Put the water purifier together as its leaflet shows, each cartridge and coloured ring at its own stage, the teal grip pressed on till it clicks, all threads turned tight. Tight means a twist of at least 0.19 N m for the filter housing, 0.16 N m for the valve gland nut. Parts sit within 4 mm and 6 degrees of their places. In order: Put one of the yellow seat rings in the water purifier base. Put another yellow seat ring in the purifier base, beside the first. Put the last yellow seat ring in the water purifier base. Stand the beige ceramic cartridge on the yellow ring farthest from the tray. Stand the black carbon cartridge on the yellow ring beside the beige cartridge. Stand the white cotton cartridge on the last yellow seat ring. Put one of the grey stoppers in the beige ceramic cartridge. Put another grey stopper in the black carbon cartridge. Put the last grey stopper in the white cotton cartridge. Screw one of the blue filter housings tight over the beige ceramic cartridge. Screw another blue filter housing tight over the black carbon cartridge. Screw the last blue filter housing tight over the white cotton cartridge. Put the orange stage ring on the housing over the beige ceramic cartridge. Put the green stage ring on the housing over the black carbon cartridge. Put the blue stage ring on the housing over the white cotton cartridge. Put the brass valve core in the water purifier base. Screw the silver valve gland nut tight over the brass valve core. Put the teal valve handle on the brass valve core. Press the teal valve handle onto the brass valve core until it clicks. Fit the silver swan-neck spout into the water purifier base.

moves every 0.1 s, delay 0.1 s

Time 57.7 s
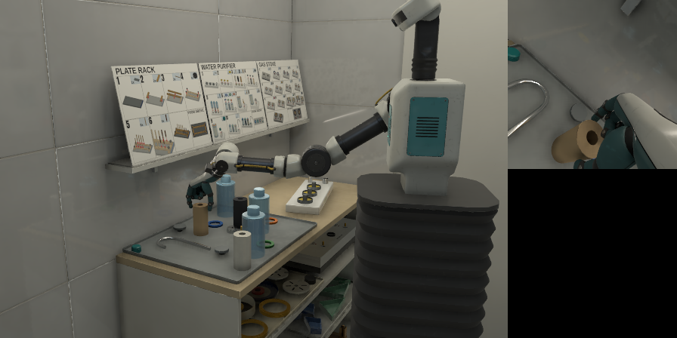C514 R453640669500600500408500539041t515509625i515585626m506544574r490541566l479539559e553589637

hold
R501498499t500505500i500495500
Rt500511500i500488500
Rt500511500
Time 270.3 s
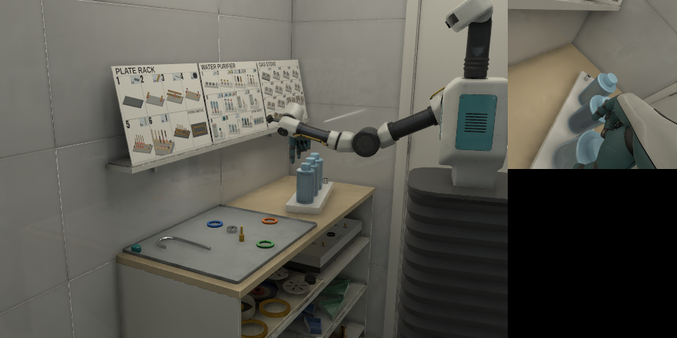C514 R541610738500600501534499594047t515504624i515589626m506544574r490540566l479539559e602581675

B495485560
B494484566
B494484567
B494485562
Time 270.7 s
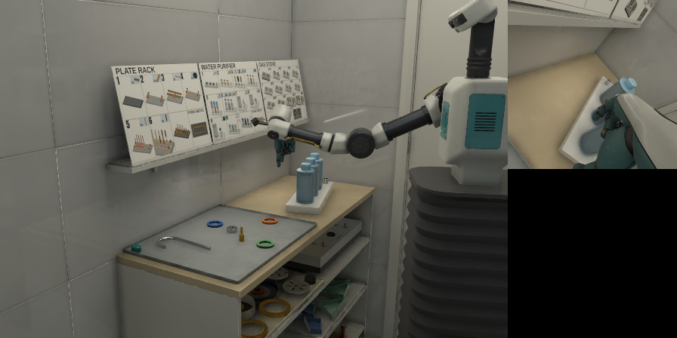C514 R523610720500600501516499599047t515504624i515589626m506544574r490540566l479539559e594581669

B495488550
B497491536
B499496517
hold
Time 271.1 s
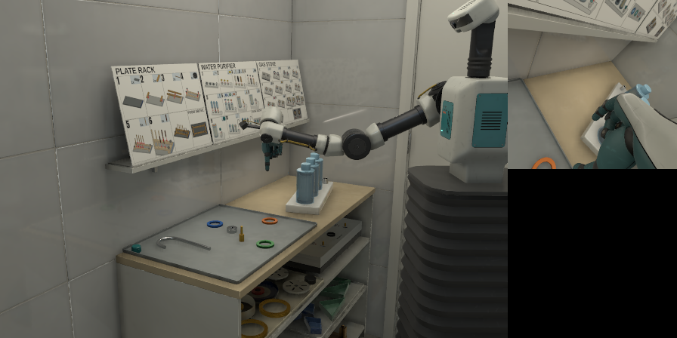C514 R514610708500600501505499600047t515504624i515589626m506544574r490540566l479539559e589581665

hold
hold
hold
hold
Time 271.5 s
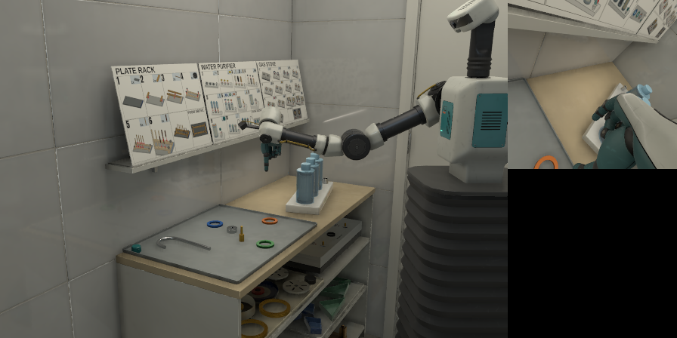C514 R514610708500600501505499600047t515504624i515589626m506544574r490540566l479539559e590581665

hold
hold
hold
R502509494500496500500
R504522490500493500500
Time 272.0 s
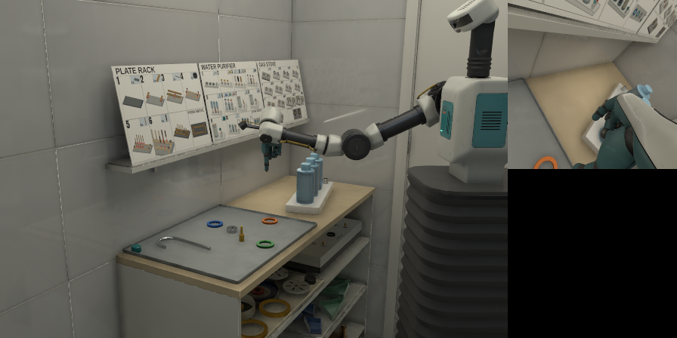C514 R514610708500600501505499600047t515504624i515589626m506544574r490540566l479539559e590582665

R507537484500490500500
R507544481500490500500
R507551483500492500500
R505554488500495500500
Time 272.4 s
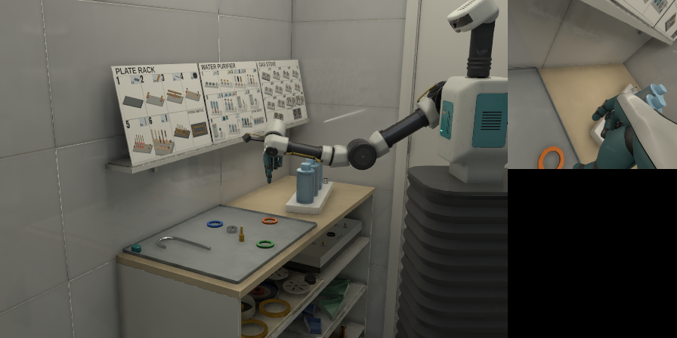C514 R516626702500600501492499600047t515504624i515589626m506544574r490540566l479539559e597593661

R504554493
R502553495500498501500
R502544498500499501500
R501532499
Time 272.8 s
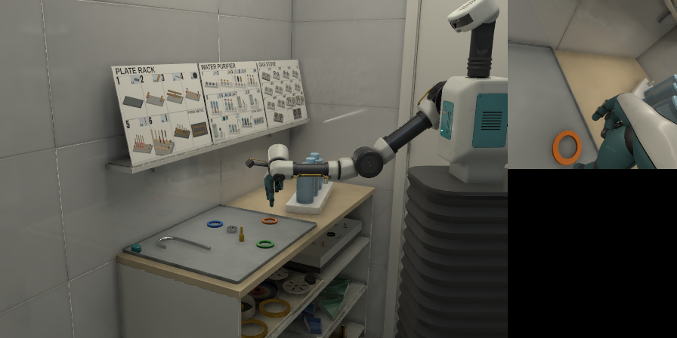C514 R517648700500600501488499599047t515504624i515589626m506544574r490540566l479539559e600596660

R501516499
hold
hold
hold
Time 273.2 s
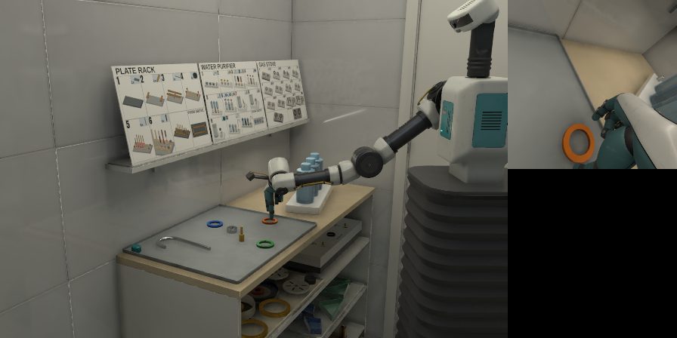C514 R517654700500600501488499599047t515504624i515589626m506544574r490540566l479539559e600596660

hold
R501503500
R501509501
R501512501
R501512500
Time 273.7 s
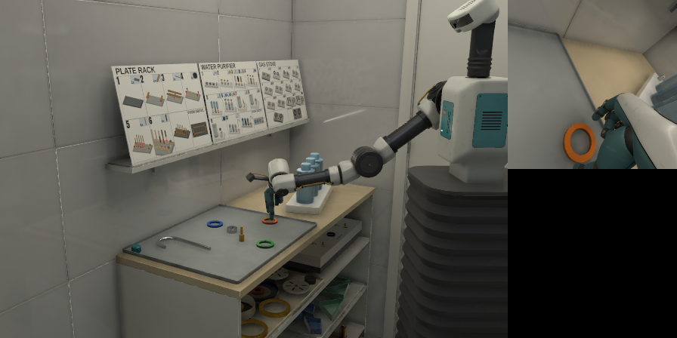C514 R517657700500600501488499599047t515504624i515589626m506544574r490540566l479539559e599595661

R501512499
R502510499
R502505499
hold
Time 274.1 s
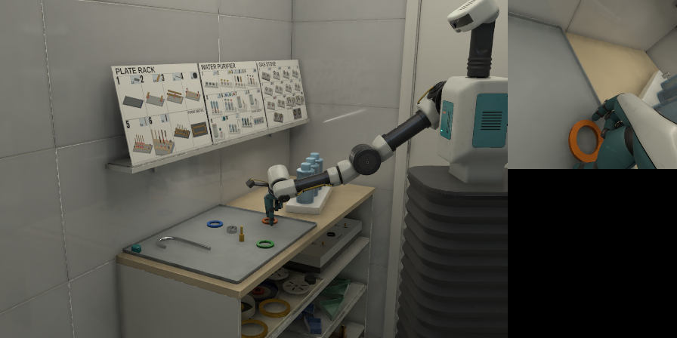C514 R517662700500600501488499599048t514504624i515589626m506544574r490540566l479539559e597593661

hold
R502502499500500499500t501507501i500495500
Rt501513501i500489500
Rt501513500
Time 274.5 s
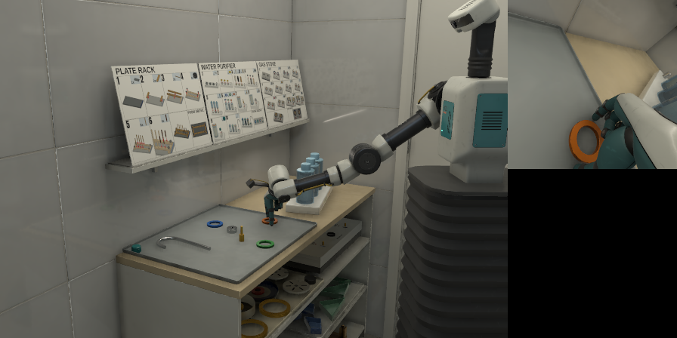C514 R517662700500600501488499599047t514504624i515588626m506544574r490540566l479539559e597592661

Rt501511500i500489500
Rt500499500i501500500
Rt501501500i501496500m500500499r500500499l500500499
Rt501502500i501495500m500500497r500500497l500500497
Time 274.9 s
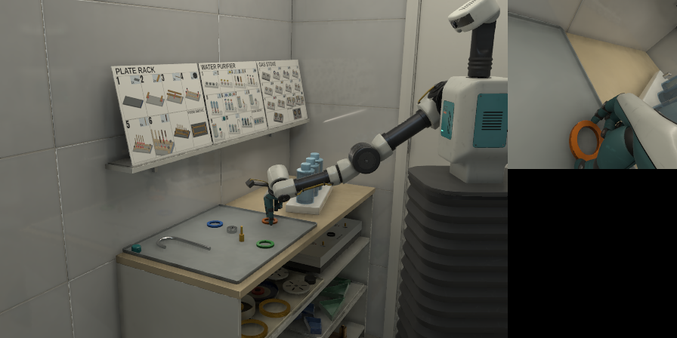C514 R517661700500600501488499599038t515509625i515582626m506544574r490540566l479539559e597592661

Rt500505500i500493500
Rm500500497r500500497
Rm500500497r500500497l500500498
hold
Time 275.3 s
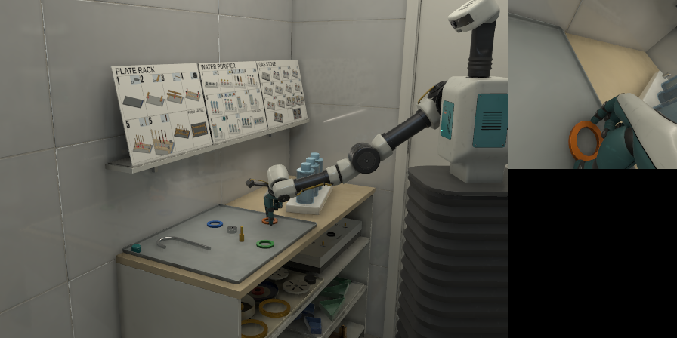C514 R517661700500600501488499599039t514509625i515580626m506544570r490540562l479539556e597592661

Rt501506500i501494499m500500497r500501498l500501498
R503497498
R503488499m500500497r499501498l500501499
R504476507
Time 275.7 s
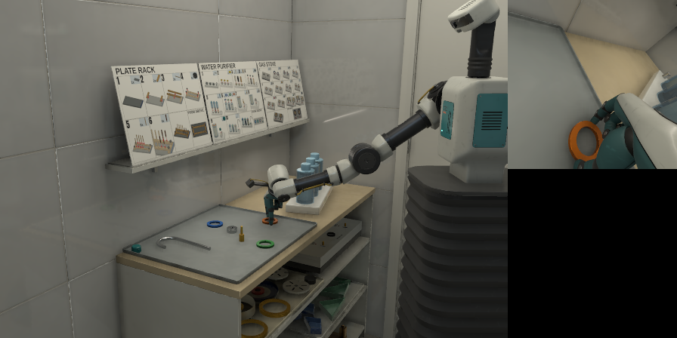C514 R517660700500600501488500599038t515509625i515580625m506544567r490541560l479540554e598594661

R506467521
R509464534
R511464543
R512465546
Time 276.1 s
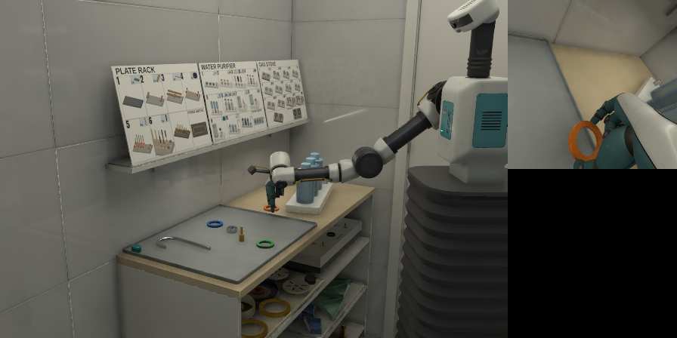C514 R520648712500600501488499599038t515509625i515580625m506544566r490541559l478541554e602597668

R512465548t499507500r500501500
R512465547501499500500
R514465546
R517464545500498500500
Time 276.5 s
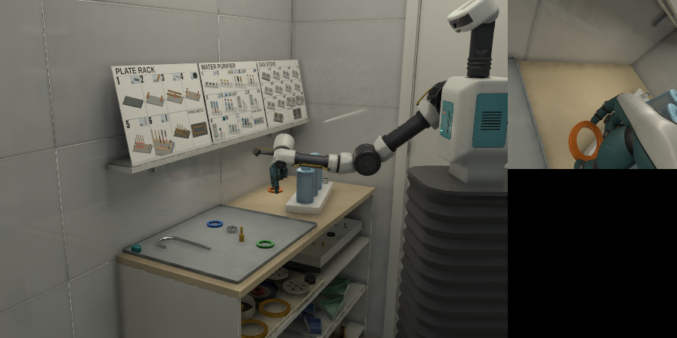C514 R524635732500600501487499599038t514509625i515580625m506544566r490542559l478541554e604597680

R519464544500498500500
R521464543500497500500
R523465542500497500500t501506500
R526465541500496500500
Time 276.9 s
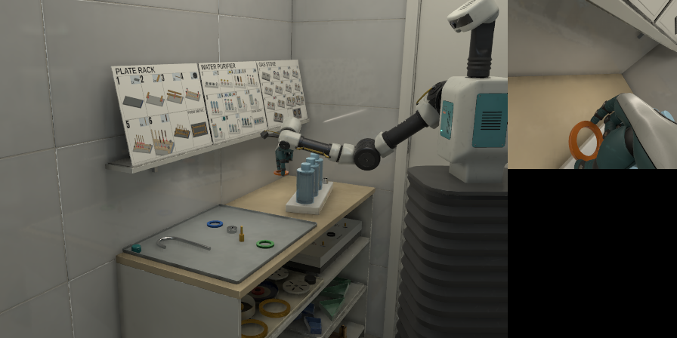C514 R532621749500600501484499599038t514509625i515580625m506544566r490542559l478541554e608594694

R529465541501496500500
R532469540
R535473540500499500500
R538478539
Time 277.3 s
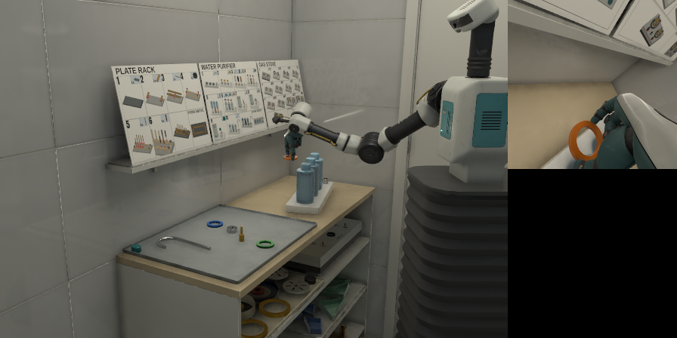C514 R544610766500600501480499598038t515509625i515580625m506544566r490542559l478541554e618591710

R542483538500502500500
R545489538500504500500
R547494537500505500500
R542499531500505500500
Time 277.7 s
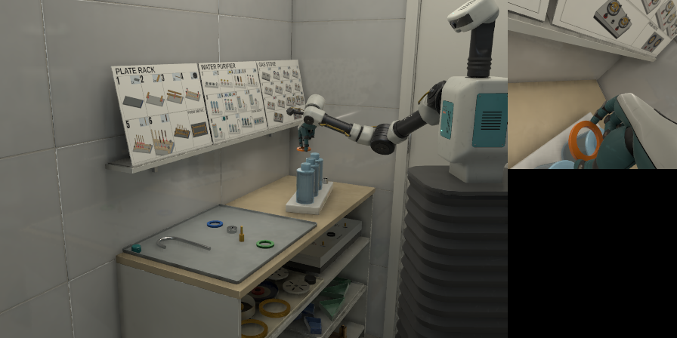C514 R561606782500600501484499599038t515509625i515580625m506544566r490542559l478541554e636584726

R532504522500504500500
R520505514500503500500
hold
R502500500
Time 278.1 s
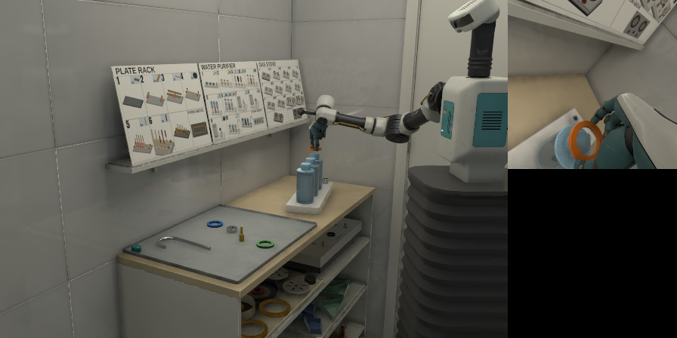C514 R570607789500600501488499599038t515509625i515580625m506544566r490542559l478541554e646578733

hold
hold
hold
hold
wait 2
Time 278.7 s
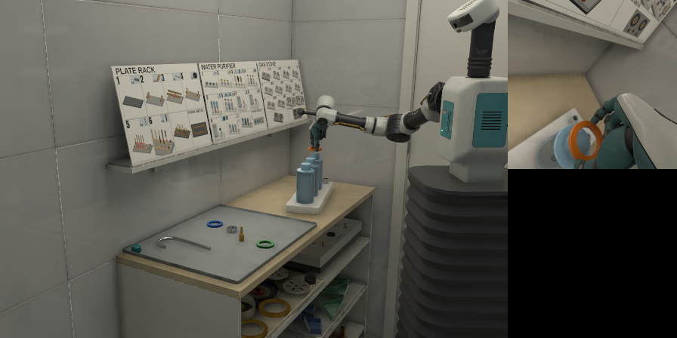C514 R570608789500600501488499599038t515509625i515580625m506544566r490542559l478541554e647577733

hold
R500504499
R500509500499500500500
R500513500
R500513499
R501513499
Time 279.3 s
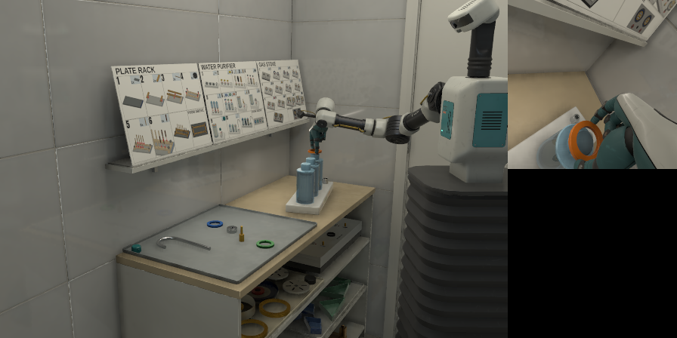C514 R569612790500600500488500599038t515509625i515580625m506544566r490542559l478541554e646580732

R501511499
R501510498
R500508498
R501504499
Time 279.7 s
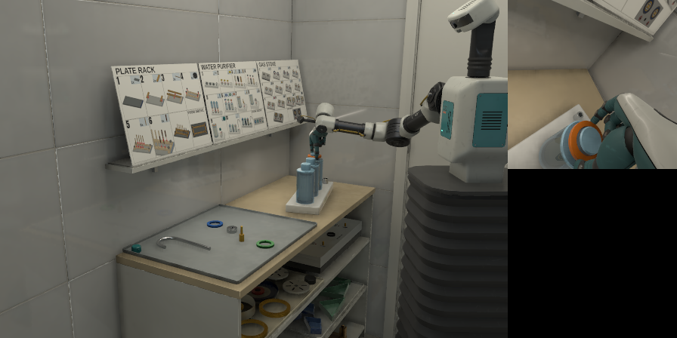C514 R569617790500600500488500599038t515509625i515580625m506544566r490542559l478541554e646582731

Rt502506500i500494500
hold
hold
hold
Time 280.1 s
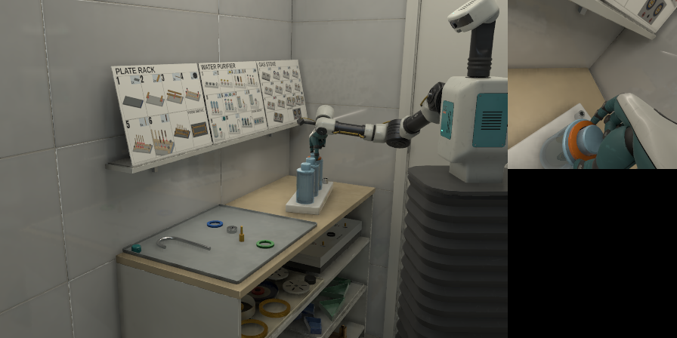C514 R569618790500600500488500599038t516509625i515580625m506544566r490542559l478541554e646582730

Rt500505500i500496500
Rt500502500i500499500
Rt500499500i500501500
Rt500496500i500503500
Rt500494500i500505500
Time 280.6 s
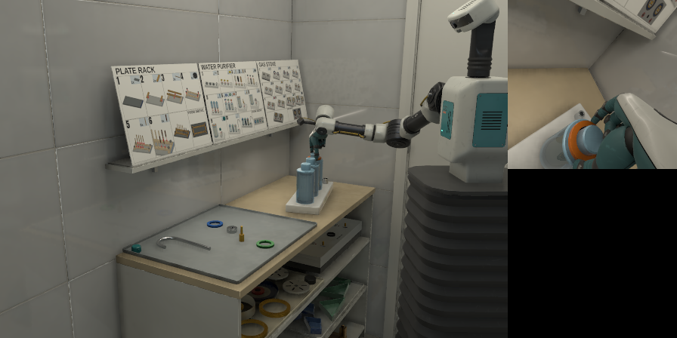C514 R569618790500600500488500599040t516508625i515582626m506544566r490542559l478541554e646582730

Rt499494500i500508500m500500504r500499503l500499502
Rt499499500m500500506r500498503l500499504
Rm500500506r500498504
R501496498i500501500m500500504r500499503l501499503
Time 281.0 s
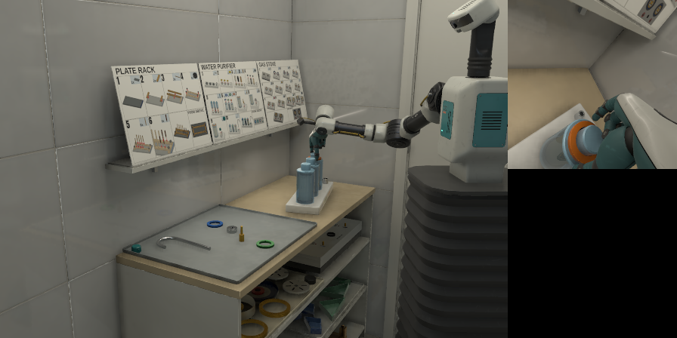C514 R569618790500600500488500599048t515504625i515589626m506543571r490540562l478540557e646582730

R501485498m500500503l501500502
R499473496500499500500r500500502
R491467484500493500500
R482470469500486500500
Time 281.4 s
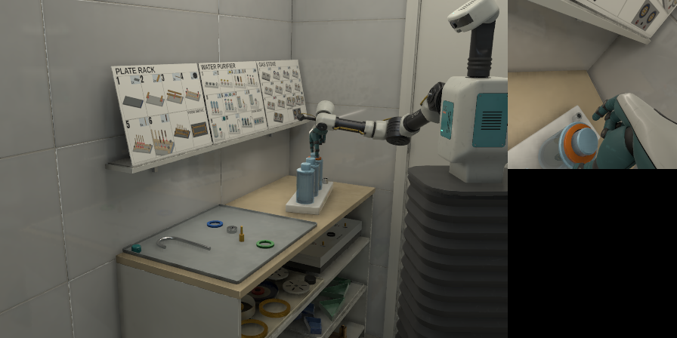C514 R568610788500600500485500599047t515505625i515590626m506543574r490540565l479539559e646579732

R476479459500482500500r500501501
R473488455500480500500
R472494453500479500500
R473497454499479500500
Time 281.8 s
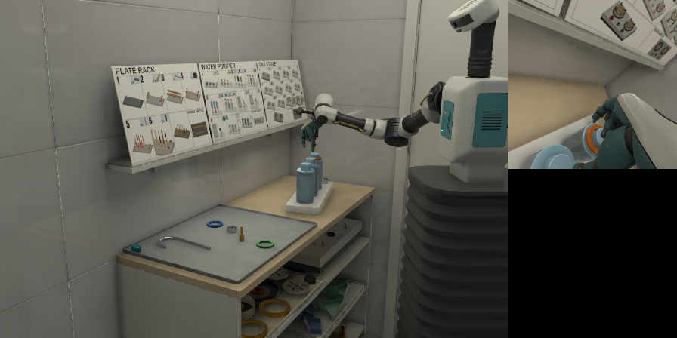C514 R558604771500600501459499591047t515505625i515590626m506543574r490540566l479540559e643583729

R473499454499479500500
R473501454500479500500
R474503453500479500500
R476505452500479500500
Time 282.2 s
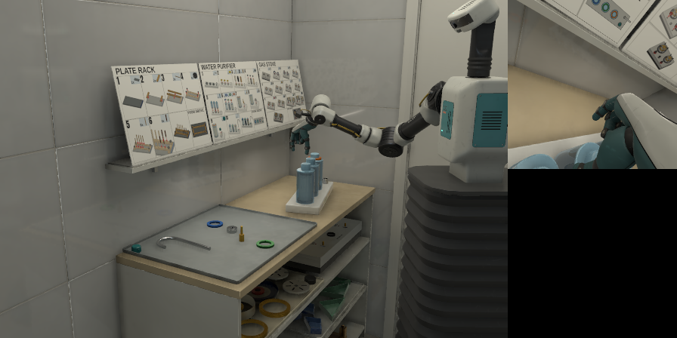C514 R547605752500600500435500576047t515505625i515590626m506543574r490540566l479540559e635592720

R478508452500479501500
R479511452500479501500
R480514452500479500500
R481515452500479500500
